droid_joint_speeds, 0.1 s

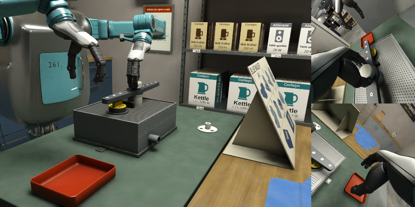R joints 102 59 -76 133 -112 90 -109, 456 -212 234, 0 0 -100, 100 1 0, 71, tips 15 4 124, 23 90 126, 6 90 125. L joints 101 36 -87 113 86 -58 11, 454 31 180, 0 1 -100, -38 93 1, 39, tips 14 -19 124, 24 -73 125, 6 -73 125. Torso joints 271. Base. Camera 932 -725 348, -45 85 -26, 88 47 3

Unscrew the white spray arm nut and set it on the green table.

[0.01, 0.00, 0.00, 0.01, 0.01, 0.01, 0.01, 0.26, 0.000, 0.000, 0.000, 0.000, 0.000, 0.000, 0.000, 0.000, 0.000, 0.10, -0.24, -0.07, 0.46, -1.13, -0.90, 2.56, 0.75, 0.005, -0.019, -0.011, 0.001, 0.013, -0.001, 0.000, 0.020, -0.002, -0.001, 0.000, 0.000, 0.00]
